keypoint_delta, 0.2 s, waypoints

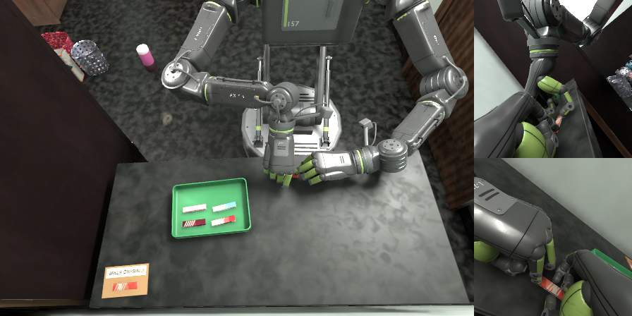R 67 732 313, 1 100 -1, -10 -1 -99, 10, tips 17 29 107, 18 65 108, 6 43 74, -10 40 66, -22 39 60. L 112 726 311, -63 77 -5, 77 63 4, 0, tips 21 -44 80, 16 -57 127, 6 -43 74, -10 -40 67, -22 -39 60. Base. Camera 1512, -8 89 45, 100 9 0

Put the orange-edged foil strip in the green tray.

R498506497500499504499499495t500500500m500500500r500500500l501501500 L490509498509506504508507504t500500500i508535483m500500500r500500500l500500500 B500500500
